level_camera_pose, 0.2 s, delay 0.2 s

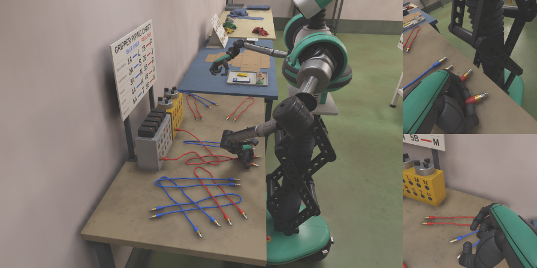R 99 638 1666, -7 86 -50, -99 0 14, 13, tips 17 27 107, 17 66 108, 6 43 74, -10 40 66, -22 39 60. L 215 823 1059, 29 95 -13, -42 0 -91, 1, tips 18 -35 105, 19 -57 106, 7 -44 71, -10 -40 63, -21 -39 58. Base. Camera 818, 0 53 85, 100 0 0
R525660666493586450401500514013t500500500i500500500m500500500r500500500l500500500 L554706515529595487458500409001t500500500i500500500m500500500r500500500l500500500 B500500500

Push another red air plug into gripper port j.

R525660666493587450401500514013 L554695515530595487460500408000t501491497i502510496m500500495r500500495l500499496
